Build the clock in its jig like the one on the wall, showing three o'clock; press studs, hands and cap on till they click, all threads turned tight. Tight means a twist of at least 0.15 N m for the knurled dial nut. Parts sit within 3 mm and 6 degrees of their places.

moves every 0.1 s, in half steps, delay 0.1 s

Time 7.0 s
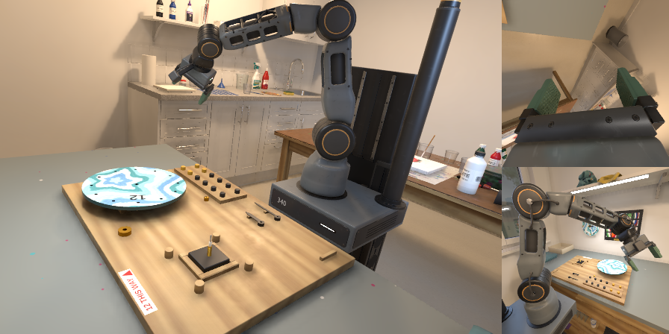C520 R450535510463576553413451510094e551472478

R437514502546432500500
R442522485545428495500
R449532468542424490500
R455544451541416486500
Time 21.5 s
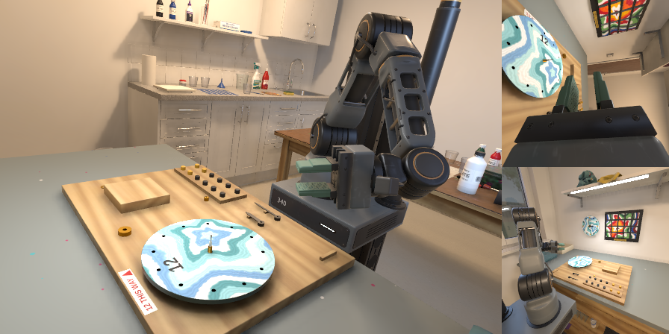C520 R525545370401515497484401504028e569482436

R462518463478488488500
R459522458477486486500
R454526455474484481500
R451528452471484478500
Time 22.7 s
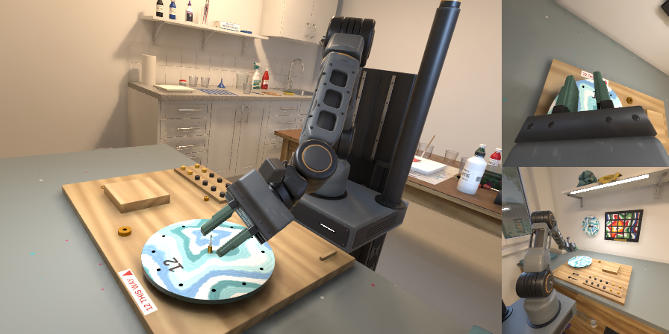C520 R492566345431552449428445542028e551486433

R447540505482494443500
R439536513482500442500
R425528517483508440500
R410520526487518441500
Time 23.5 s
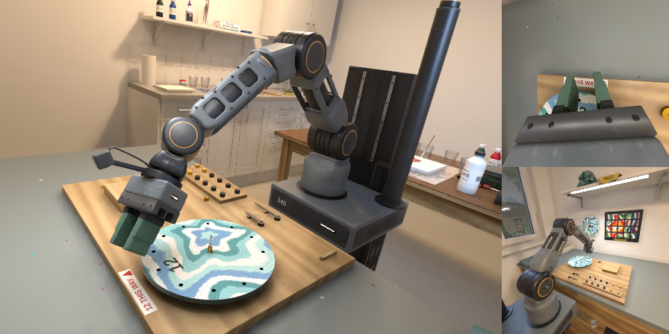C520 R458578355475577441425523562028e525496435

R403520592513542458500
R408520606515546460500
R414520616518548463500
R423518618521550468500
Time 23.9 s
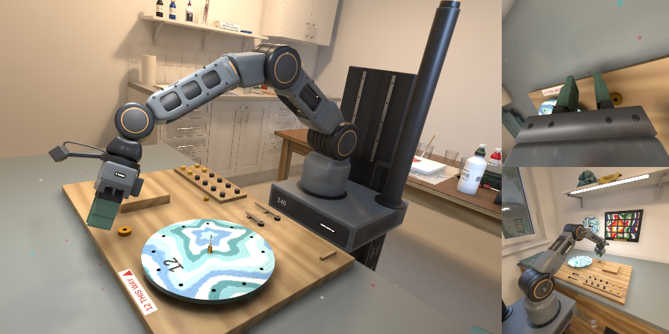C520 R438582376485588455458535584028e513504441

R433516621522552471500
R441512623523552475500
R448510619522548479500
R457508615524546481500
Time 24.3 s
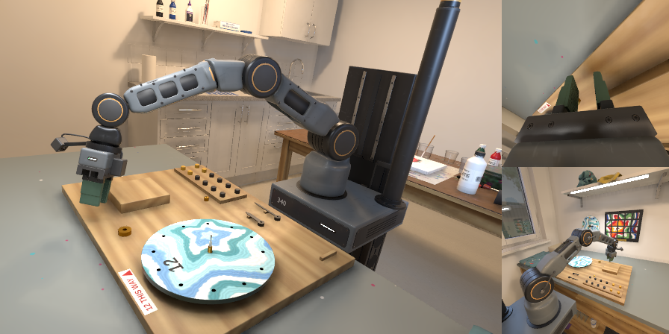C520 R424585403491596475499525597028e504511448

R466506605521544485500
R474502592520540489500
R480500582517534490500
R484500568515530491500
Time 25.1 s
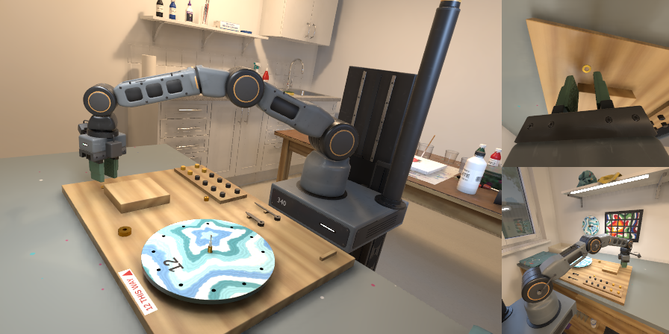C520 R415586435500600499547501589028e496519458

hold
hold
hold
R496516501
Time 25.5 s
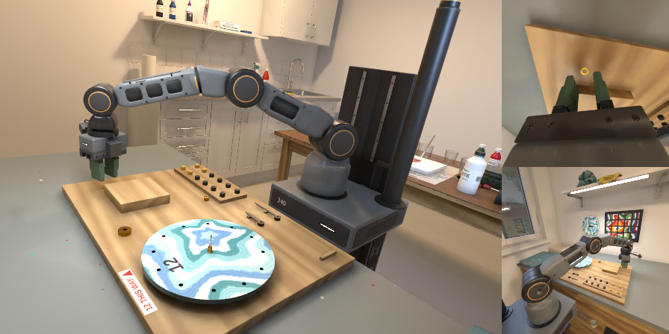C520 R415586436500600500547500588028e496519458

R491532502
R493538502
R498530501
R500516500
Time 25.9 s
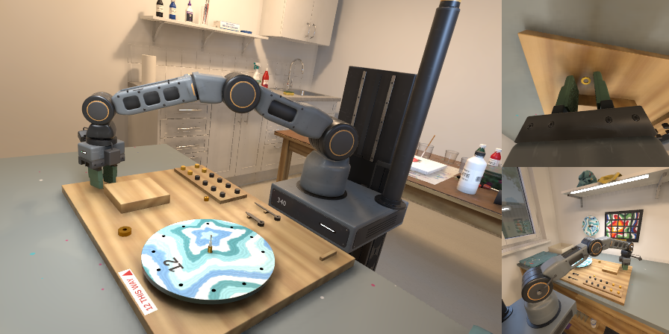C520 R414592436500600500547500588028e494523458

hold
R500502500
R500502500500500500472
hold
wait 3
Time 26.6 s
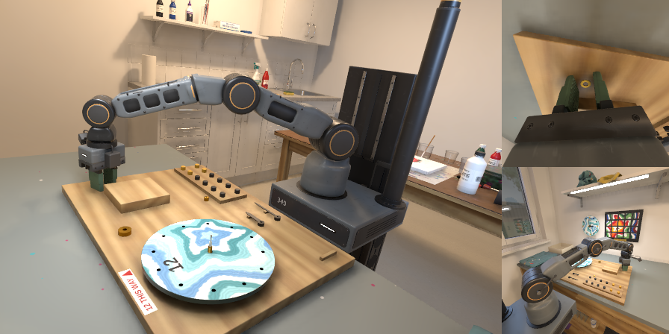C520 R414593437500600500547500588022e494524458

hold
hold
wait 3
R501472498
R503438497
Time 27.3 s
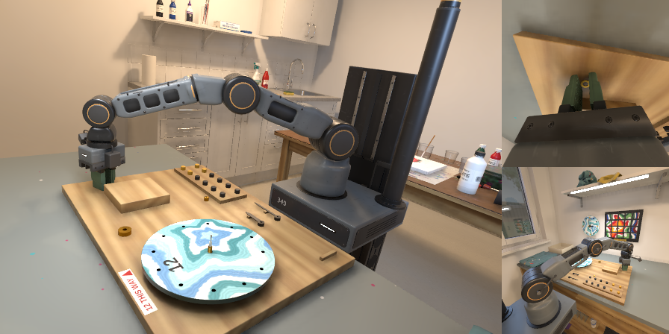C520 R414593437500600500547500588015e494524458

R516410488500496500500
R531406477500490500500
R550418461500484500500
R566440447501478498500
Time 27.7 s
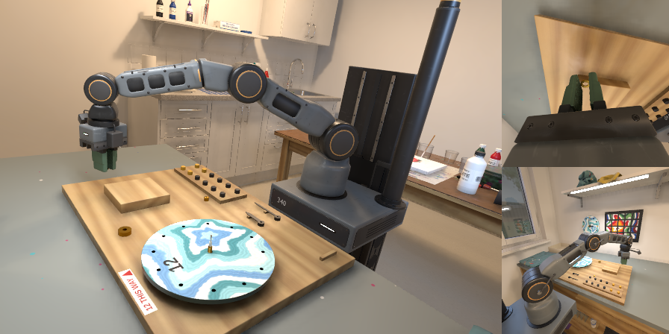C520 R417577434500600500544500590015e498514457

R579464436501474498500
R584484431500472500500
R586496432500472500500
R584500431501472498500
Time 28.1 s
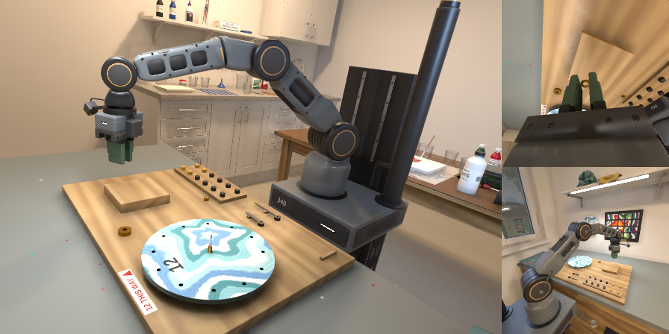C520 R433568421499600500527500596015e510499453

R584500431501472498500
R584500431500472500500
R586500432498472499500
R584500431498472499500
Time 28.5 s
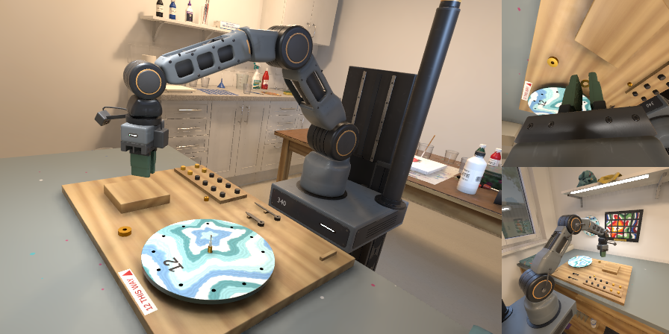C520 R451568406500600500506500600015e520492448

R585500429500472500500
R584500431501472498500
R584500431501472498500
R584502431500472500500
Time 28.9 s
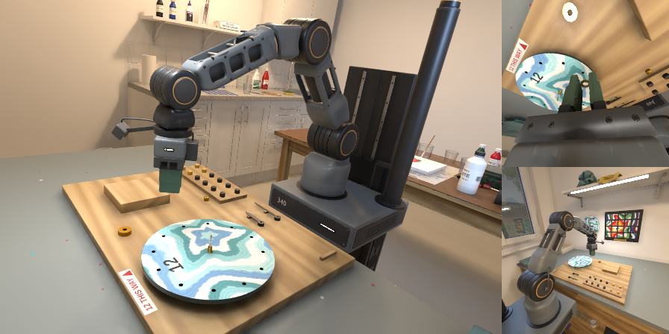C520 R470568390500600500485500599015e529488444

R581506435500474500500
R574510441498476499500
R553514456499482498500
R534520472501488498500
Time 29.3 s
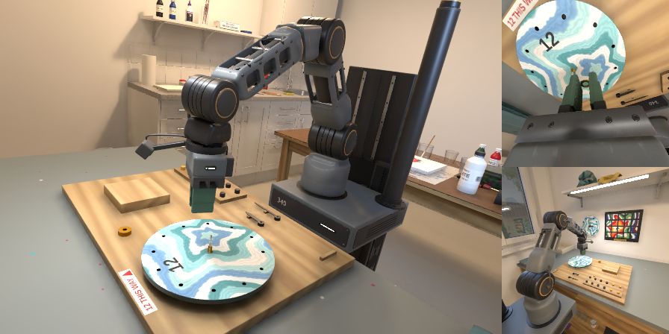C520 R487569376499600500466500594015e536487439

R516520486
R505514495
R500506500
hold
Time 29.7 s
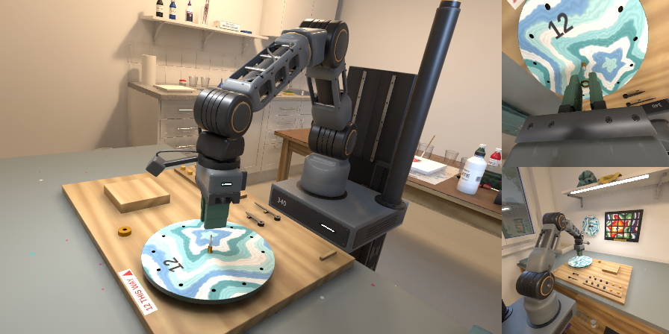C520 R492573372500600500461500592015e537489436

hold
hold
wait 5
R499512498
R498524493
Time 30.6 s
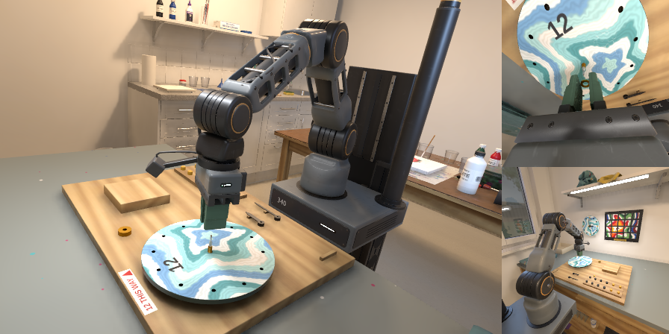C520 R492573372500600500461500592015e537489436

R498530493
R499528498
R500526500
R500524500
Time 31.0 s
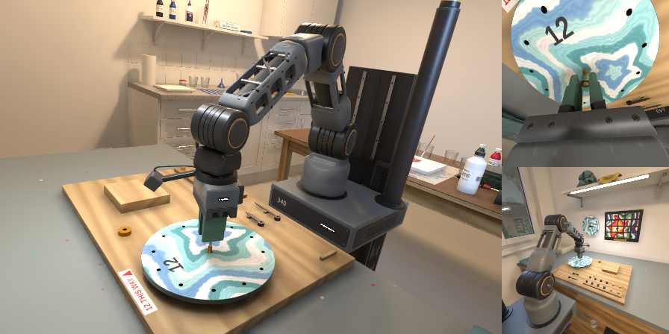C520 R492580371500600500461500592015e535491434

R500520500
R500516500
R500512500
R500510500
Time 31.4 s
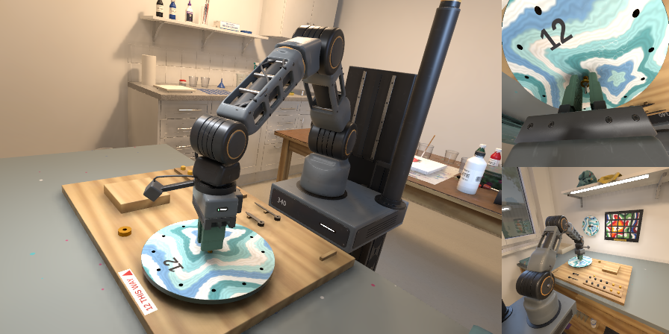C520 R492584371500600500461500592015e535492432

R500510500
R500512500
R500512500
R500510500
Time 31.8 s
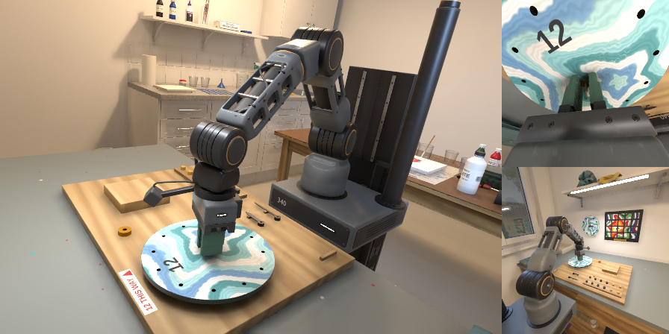C520 R492586371500600500461500592015e534493432

hold
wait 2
R500500500500500500510
R500500500500500500509
hold
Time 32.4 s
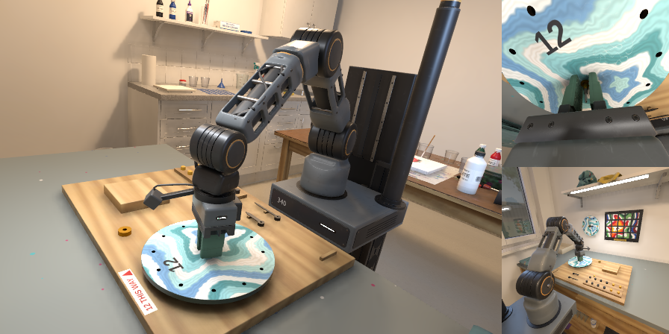C520 R492587371500600500461500592015e534494431

hold
hold
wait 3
R498472501500498500500
R495442503500494500513
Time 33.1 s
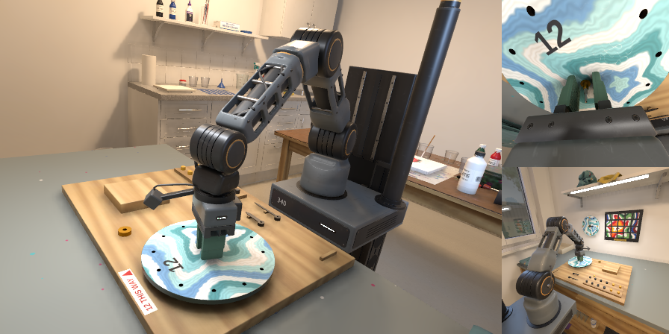C520 R492587371500600500461500592024e534494431

R481428509500484500500
R465434514500474500500
R457448515500468500500
R457468515500464500500
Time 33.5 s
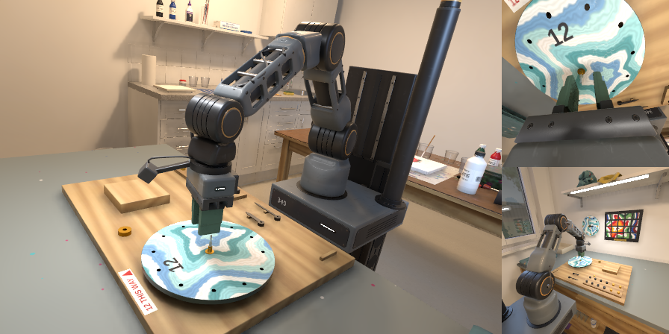C520 R488574373500600500450500587032e535490436

R455482515500462500500
R454490517500464500500
R454494517500464500500
R454496517500464500500
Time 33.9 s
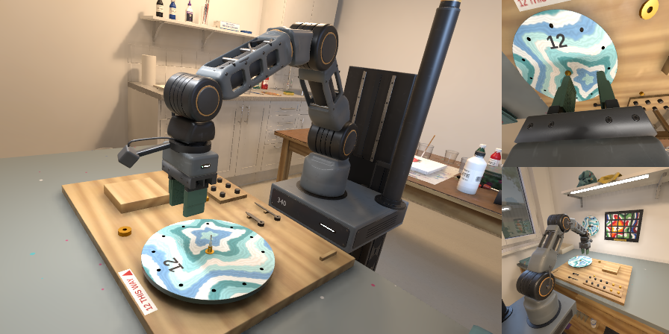C520 R478569376500600500429500570037e531491437

R455498515500464500500
R455500515500464500500
R454502517500464500500
R454504517500464500500
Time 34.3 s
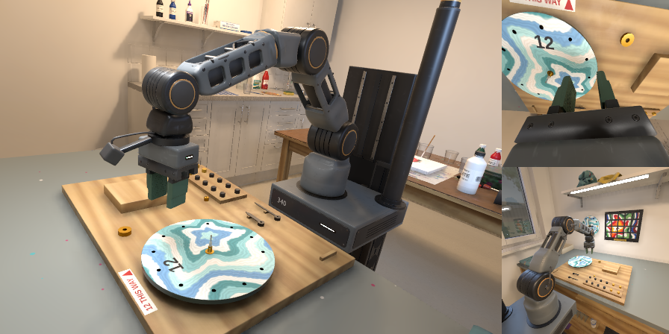C520 R468568380500600500413500549037e526494437

R454508517499464502500
R455512515499464502500
R455520515500464500500
R455530515500466500500
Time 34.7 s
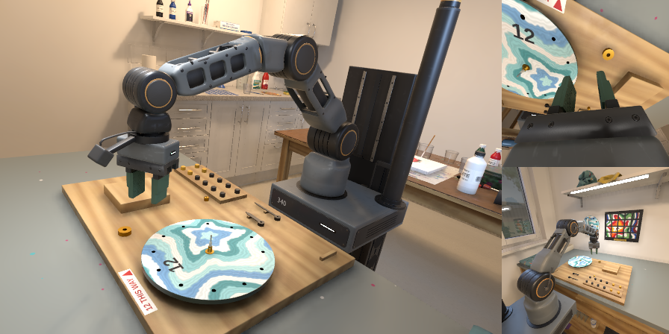C520 R458570383500600500403500523037e520498438

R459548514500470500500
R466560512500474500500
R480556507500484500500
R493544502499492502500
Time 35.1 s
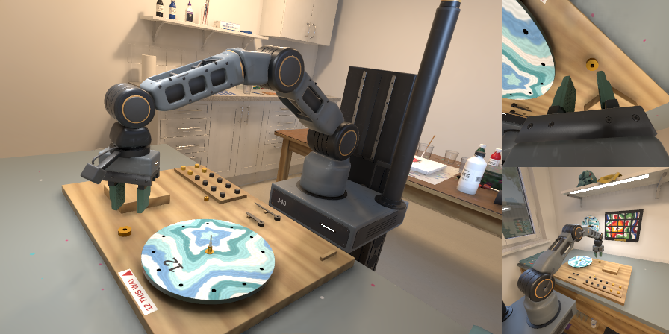C520 R449579386501600500400501500037e514506437

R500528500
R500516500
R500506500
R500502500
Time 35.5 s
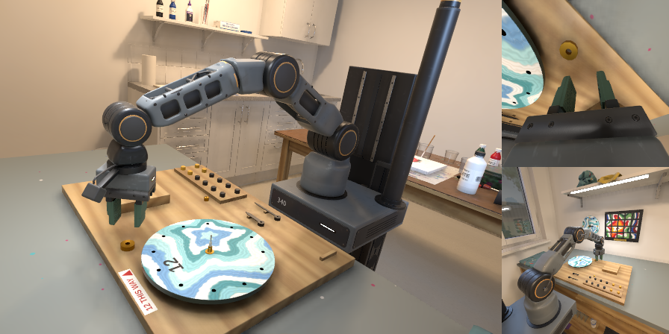C520 R448587387500600500400500496037e512508436

hold
hold
hold
R501488496500492500500
R504478493500482500500
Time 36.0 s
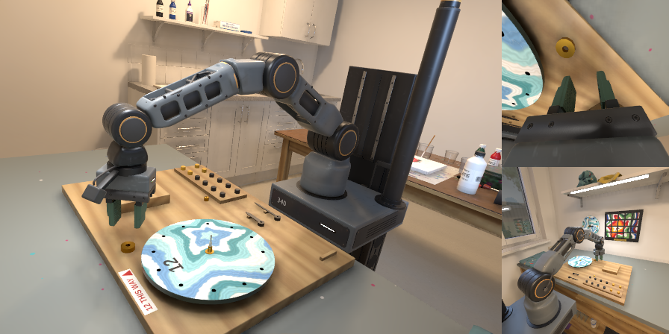C520 R448587387500600500400500496037e512509436

R506480491500474500500
R507490489500468500500
R506496487500464500500
R506498487500462500500
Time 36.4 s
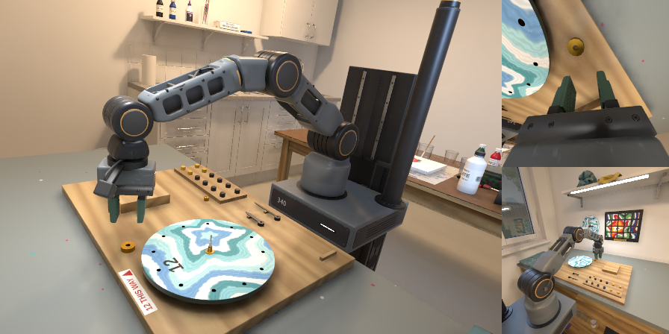C520 R450583385500600500403500475037e513508436

R506498487500464500500
R507498487500464500500
R507500487500464500500
R507500487500462500500
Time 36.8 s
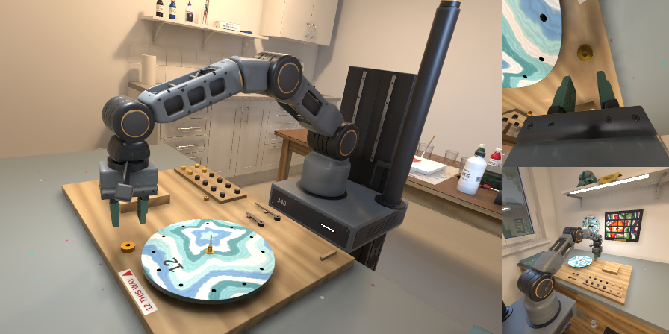C520 R451583382500600500414500450037e514508434

R506500485500462500500
R506500487500464500500
R507500487500464500500
R507500487500464500500
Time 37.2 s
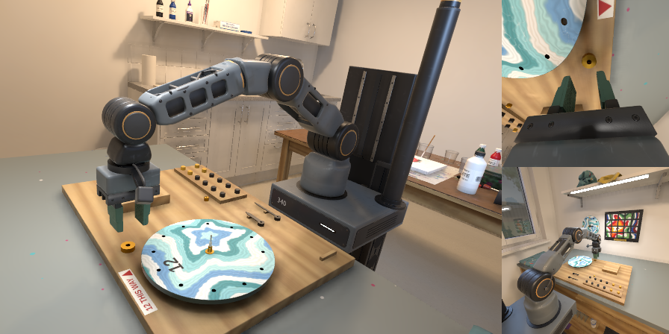C520 R452583379500600500431500428037e514509433

R507502487500464500500
R506504487500464500500
R506504487500466500500
R505504489500470500500
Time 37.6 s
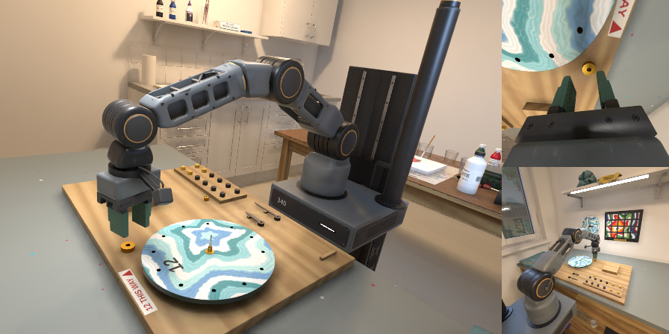C520 R454583376500600500453500412037e515510431

R504506491500476500500
R503510495500484500500
R501512498500492500500
R500512500
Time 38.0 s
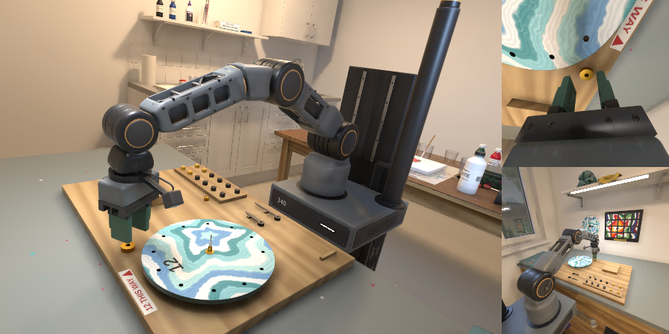C520 R455585374500600500468500405037e515512430

R500508500
hold
hold
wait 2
R494512500
